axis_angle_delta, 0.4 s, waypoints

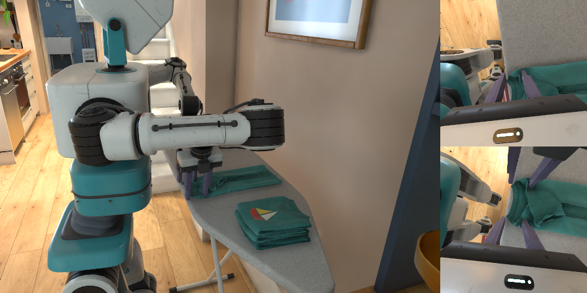R 274 52 899, -5 24 -97, 98 20 0, 48. L 256 165 899, -6 -10 -99, 98 19 -8, 44. Base. Camera 156 -852 1434, 19 91 -38, 98 -20 2

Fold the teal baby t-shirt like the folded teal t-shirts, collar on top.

right position: 0.0 0.0 -0.4
left position: 0.0 0.0 -0.2; rotation: -0.85 0.08 -0.51 0.1
base: 0.0 0.0 0.0
